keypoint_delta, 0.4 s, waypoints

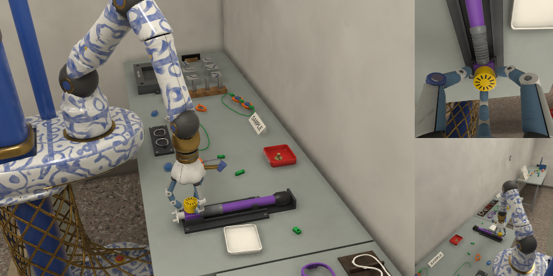R -82 753 938, -1 100 0, -43 0 -90, 51, tips 0 -34 146, 29 17 147, -28 17 146. Base. Camera 819, -2 50 86, 100 5 0

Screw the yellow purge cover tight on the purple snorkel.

R500499499440500497560502505t500500500i501500500m500499500 B500500500
